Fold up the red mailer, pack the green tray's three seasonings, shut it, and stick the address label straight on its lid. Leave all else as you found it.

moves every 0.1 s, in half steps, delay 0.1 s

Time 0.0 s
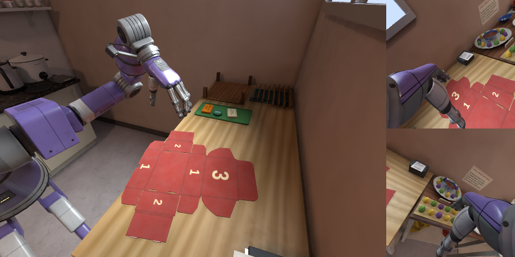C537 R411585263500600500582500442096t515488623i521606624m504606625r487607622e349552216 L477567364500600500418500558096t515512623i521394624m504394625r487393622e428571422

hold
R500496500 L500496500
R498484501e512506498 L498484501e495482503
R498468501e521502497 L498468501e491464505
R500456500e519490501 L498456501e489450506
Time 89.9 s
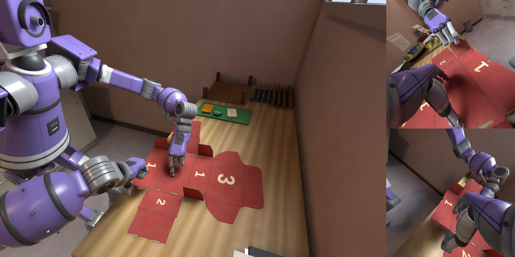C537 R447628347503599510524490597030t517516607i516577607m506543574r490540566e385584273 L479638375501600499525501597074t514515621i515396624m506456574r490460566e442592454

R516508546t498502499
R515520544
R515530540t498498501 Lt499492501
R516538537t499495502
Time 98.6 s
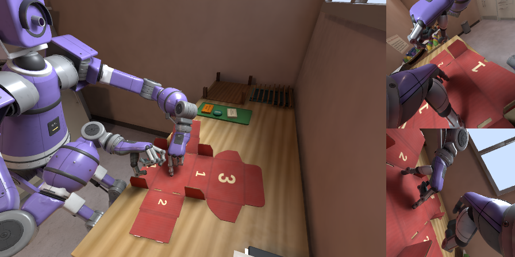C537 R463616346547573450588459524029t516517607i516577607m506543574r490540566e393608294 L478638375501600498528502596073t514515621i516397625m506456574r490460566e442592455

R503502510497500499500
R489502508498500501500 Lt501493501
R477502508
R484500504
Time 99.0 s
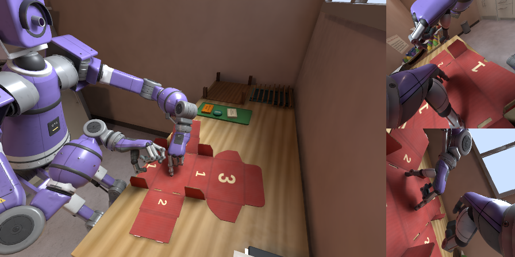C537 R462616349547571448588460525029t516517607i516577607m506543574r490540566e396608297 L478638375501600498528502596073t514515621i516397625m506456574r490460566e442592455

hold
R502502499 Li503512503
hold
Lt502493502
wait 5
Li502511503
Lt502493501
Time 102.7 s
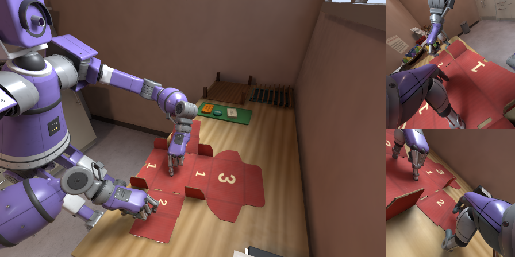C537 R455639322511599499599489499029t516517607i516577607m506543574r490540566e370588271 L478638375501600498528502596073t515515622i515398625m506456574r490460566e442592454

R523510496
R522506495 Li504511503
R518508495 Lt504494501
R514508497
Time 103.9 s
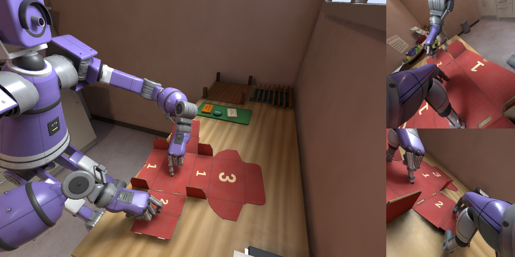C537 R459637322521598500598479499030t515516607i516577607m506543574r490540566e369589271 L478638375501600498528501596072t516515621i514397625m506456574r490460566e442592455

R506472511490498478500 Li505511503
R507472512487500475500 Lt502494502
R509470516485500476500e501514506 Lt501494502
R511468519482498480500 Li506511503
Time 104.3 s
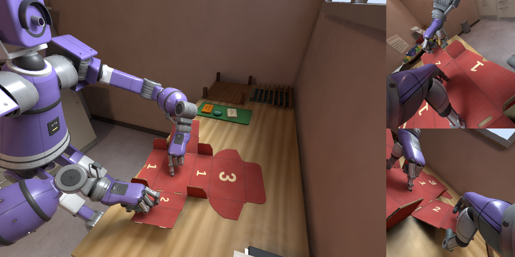C537 R460631323536593494593464502028t515518606i516577607m506543574r490540566e367591271 L478638375501600498528501596072t516515621i514398625m506456574r490460566e442592455

R510468522481498485500t501501499 Lt501493502
R511468528478498489500t501501499
R514468534476500490500 Li507510503
R515470540474500494500 Lt500493502
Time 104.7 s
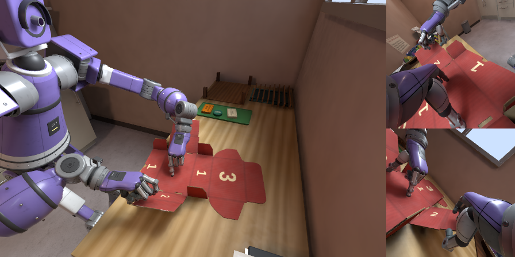C537 R461624328546587483589455509028t516518606i516577607m506543574r490540566e370594274 L478638375501600498527502596072t516515622i514398625m506456574r490460566e442592455

R515472544473500496500t501500499 Lt500493501
R517478548472500499500
R518482549472500499500e568532554 Li507511503
R515488549474500498500t501500499e564526554 Li507511503
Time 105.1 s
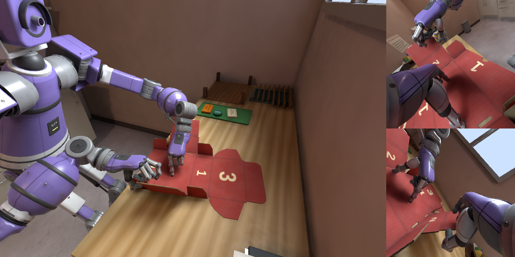C537 R462618336548581467588456518028t516517606i516577607m506543574r490540566e381602283 L478638375501600498527501596072t516514622i514398625m506456574r490460566e442592455

R516492546476500497500e557522553 Lt499494502
R513496536481502499500t501501499
R513498527486502499500
R511498519490500499500 Lt499493502i508511503
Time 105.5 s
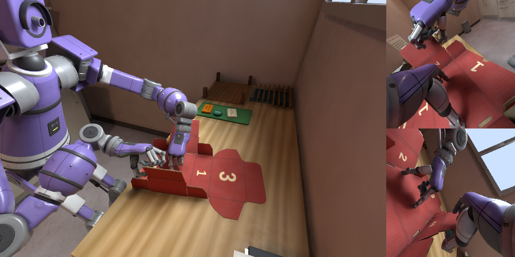C537 R464616345548574453588459526030t516516607i516577607m506543574r490540566e392607293 L478638375501600498527502596073t516515621i515398625m506456574r490460566e442592455

R507498512
R493498508
R481498506 L492536507t498493501
R484500504
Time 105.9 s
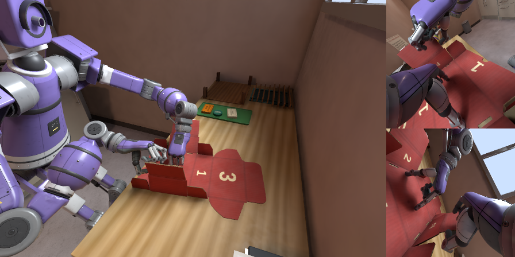C537 R464616348548572450588460528029t516517606i516577607m506543574r490540566e394609296 L478638375501600498527502596072t516515622i517398625m506456574r490460566e442592455

Rt499499500 Li505511502
hold
R502500499 Li504511503
Lt497493501
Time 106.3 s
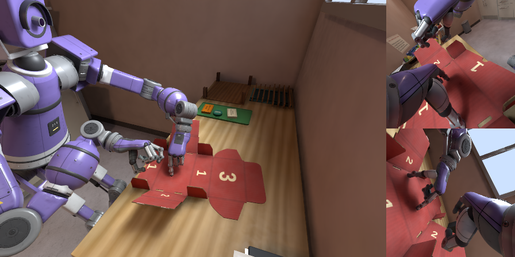C537 R461616349549572450587460528028t516518606i516577607m506543574r490540566e394610297 L478638375501600498527502596072t516514622i517397624m506456574r490460566e442592455

Rt500499500
Li503511502
hold
Li503511503
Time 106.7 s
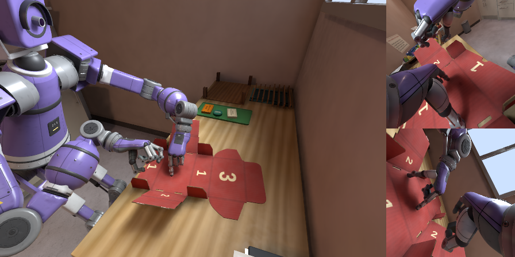C537 R461616349549572450587460527028t516517606i516577607m506543574r490540566e394610297 L478638375501600498527501596072t516514622i517397625m506456574r490460566e442592455

hold
Lt497493502i503511503
hold
hold
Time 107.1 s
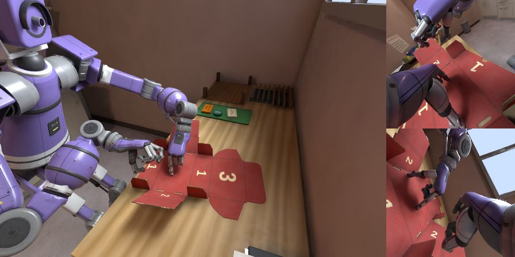C537 R461616349549571450587460527029t516517607i516577607m506543574r490540566e394610297 L478638375501600498527501596072t515514621i516398625m506456574r490460566e442592455

hold
Li503510502
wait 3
Lt497493501
hold
hold
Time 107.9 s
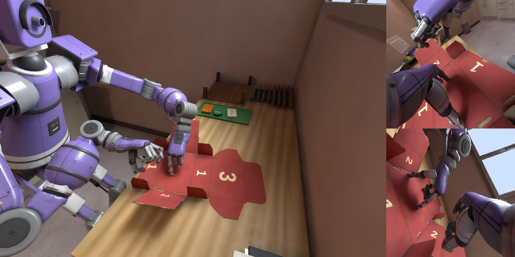C537 R461616349549571450587460527029t516517607i516577607m506543574r490540566e394610297 L478638375500600498527502596072t515514622i515398625m506456574r490460566e442592455

Lt497493501
hold
hold
hold
hold
hold
hold
Li503511503
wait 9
Lt498493501
hold
Ri500500501
Rt501497506i499504508
Rt502490514i498514515
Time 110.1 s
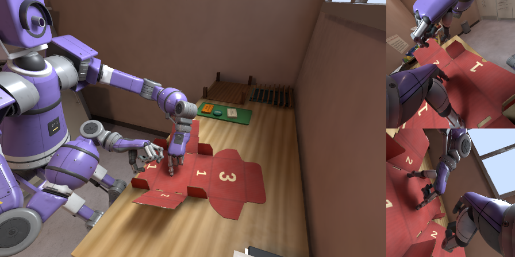C537 R461616349549571450587460527029t516517607i516578608m506543574r490540566e394610297 L478638375501600498528501596072t515514621i515398625m506456574r490460566e442592455

Rt498480516i499523514
Rt497476510i500522507
Rt499481503i501512502
Rt501491500i501504500
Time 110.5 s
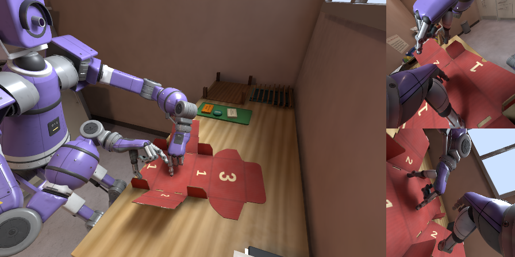C537 R461616349549571450587460527065t515494624i514604624m506543574r490540566e394610297 L478638375501600498528501596072t515514621i515398625m506456574r490460566e442592455

Rt500497499
hold
hold
Rt500499500
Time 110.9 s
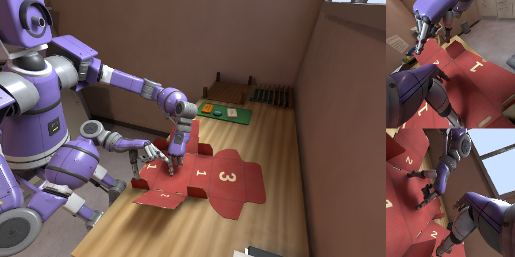C537 R461616349549571450587460527071t515489623i515604624m506543574r490540566e394610297 L478638375501600498528501596072t515514621i515398625m506456574r490460566e442592455

hold
hold
hold
hold
R507496496509480513500t500503501i500497501 L501510502504490503500
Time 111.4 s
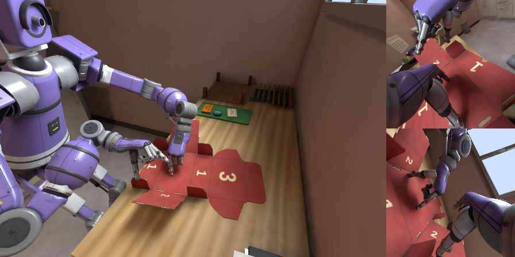C537 R461616349549571450587460527072t515488623i515604624m506543574r490540566e394610297 L478638375501600498528501596072t515514621i515398625m506456574r490460566e442592455

R510492492519458526500t500509501i500491501e479444427 L507486501504476503500
R506488490523450530500t500511501i500488501e471424413 L510478492502460499500i501511502
R501484493525450530500t500511500i500488500e465418419 L507480487501448497500t501502501i499503500
R496482493525450530500t500512500i500489500 L503490485500442500500t502504501i498490498
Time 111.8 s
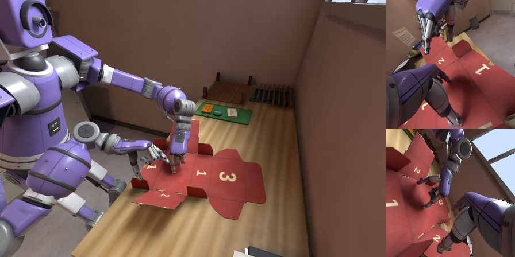C537 R463615348546583469584469545059t515496624i515595626m506543574r490540566e390600285 L479636374500600500511500599060t513508623i518408627m506456574r490460566e441591457

R491482491525450530500t500512500i500488500 L504496482500440500500i498487497
R480478488526450531500t500514500i500488500 L503500480500440500500i498489497
R470472487526450531500t500512500i500489500 L503500480500440500500t501501500
R464472488526450531500t500511500i500490500 L503502480500440500500
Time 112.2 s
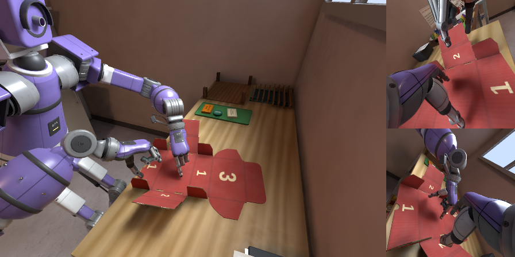C537 R459612348532595500569477569037t515510624i515580626m506543574r490540566e383583272 L480634371500600500467500594069t515512623i516398625m506456574r490460566e440592459

R463478491525452530500t500509500i500495500 L501506481500444500500
R467506493522460524500t500499500i500497500 L501514486499454498500e496518480
R475542496517470518500t501507499i501489498m500500498r500500499 L501522490499468498500
R486570499508482511500t500502500i500498500m500500501r500499500 L500526496500484500500
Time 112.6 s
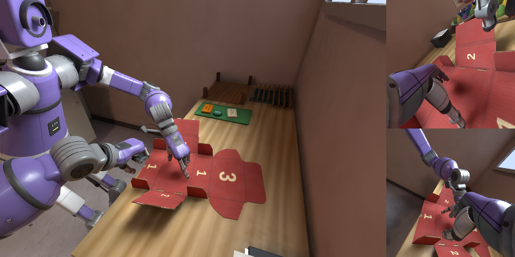C537 R451608346508597524547476585022t515521624i515572626m506543574r490540566e380577269 L480635367500600500432500574071t515512623i515396624m506456574r490460566e439596455

R496576500t500507499i500494499m500500499r500500499 L502524499
R500570500t499499501i499504501m500500501r500500501 L500524500
R500554500500500500500t499501500i499499500 L499530503501500502500i500497499
R502530499t500503500i500498500 L499532503t500497501
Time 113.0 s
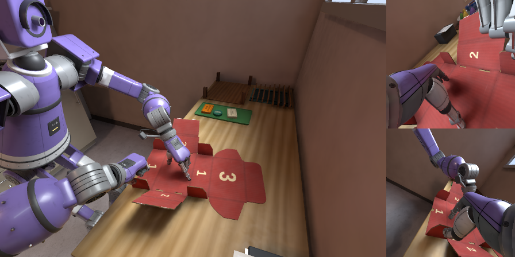C537 R449623346501596528542474587015t515525624i516566625m506543573r490540565e379583271 L481638366501600499427501569073t515514622i515397624m506456574r490460566e438598454

R503510501t500506500i500495500 Li501496499
Lt501495502
Rt500504500i500496500 Lt502495502i502496499
Rt500504500i500495500 Lt502494502i502495498
